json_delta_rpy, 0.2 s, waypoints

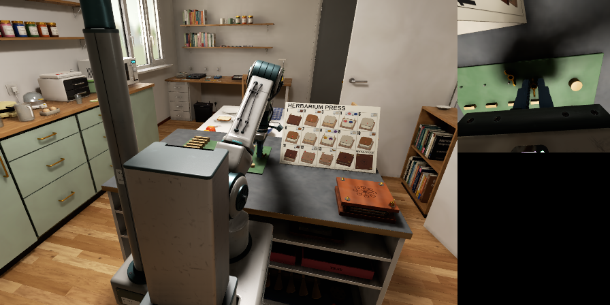R 662 -9 41, 0 1 -100, -100 4 0, 14. Base. Camera -454 -163 560, 88 24 -42, 26 -96 -1

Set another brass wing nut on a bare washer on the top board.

{"arm": {"position": {"x": -20.5, "y": -36.6, "z": 21.6}, "rotation": {"roll": -0.1, "pitch": 0.0, "yaw": -8.6}, "grip": 0.00}}
